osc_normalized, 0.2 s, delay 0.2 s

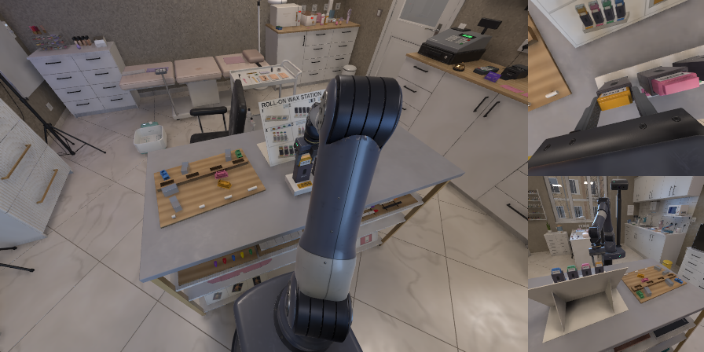R 522 -214 1027, 17 0 -98, 1 -100 0, 57. Base. Head -18 48. Camera 16 128 1575, 64 -21 -74, -32 -95 0

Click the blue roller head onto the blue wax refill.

[0.000, 0.000, 0.032, 0.000, 0.000, 0.000, -0.22, 0.000, 0.000, 0.000, 0.000, 0.000]
